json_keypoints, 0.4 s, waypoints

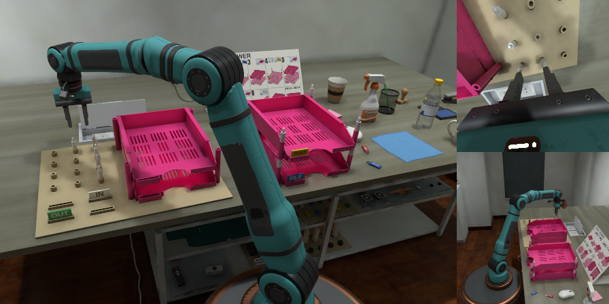R 759 416 135, 0 -1 -100, 14 99 -1, 42. Camera -483 514 734, 75 -41 -52, -46 -89 4
{"arm": {"points": [759.2, 416.4, 254.6, 754.4, 385.1, 134.8, 763.0, 446.3, 134.4]}}

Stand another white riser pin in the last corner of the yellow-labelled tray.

{"arm": {"points": [778.5, 441.5, 211.8, 774.1, 410.9, 91.8, 782.7, 472.1, 91.8]}}
